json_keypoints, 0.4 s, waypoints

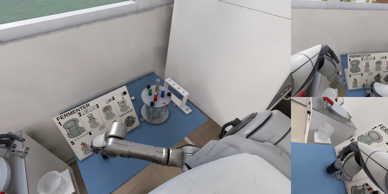R 489 -11 849, 0 1 -100, 63 78 0, 50, tips 13 17 134, 25 84 135, 7 84 135, -11 44 71. L 538 204 1123, 12 -56 -82, -98 -21 0, 18, tips 16 -27 122, 18 -75 123, 7 -47 80, -11 -43 71. Base. Head -34 48. Camera 120 -42 1618, 55 -37 -74, -56 -83 0
{"right": {"points": [489.2, -12.0, 969.1, 466.8, -38.8, 849.1, 511.0, 16.1, 849.2], "thumb": [13.1, 17.5, 134.1], "index": [25.4, 84.2, 135.2], "middle": [7.2, 84.0, 135.5], "ring": [-10.7, 43.9, 70.8]}, "left": {"points": [523.4, 270.7, 1221.2, 519.2, 200.0, 1122.5, 556.2, 207.8, 1122.6], "thumb": [15.8, -27.0, 122.4], "index": [17.6, -74.8, 123.3], "middle": [7.0, -47.2, 80.0], "ring": [-10.6, -43.3, 71.2]}, "base": [0.0, 0.0, 0.000], "head": [-0.592, 0.838]}

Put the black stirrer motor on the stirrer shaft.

{"right": {"points": [488.5, -12.1, 955.7, 470.3, -33.9, 835.6, 506.5, 11.1, 835.8], "thumb": [14.5, 24.8, 134.1], "index": [25.4, 77.8, 135.2], "middle": [7.1, 77.1, 135.5], "ring": [-10.6, 43.7, 70.6]}, "left": {"points": [523.5, 270.7, 1221.1, 519.5, 200.0, 1122.4, 556.2, 207.7, 1122.6], "thumb": [16.1, -27.1, 122.4], "index": [17.9, -74.6, 123.4], "middle": [7.0, -47.2, 80.1], "ring": [-10.6, -43.9, 71.1]}, "base": [-0.2, -0.2, 0.000], "head": [-0.591, 0.838]}
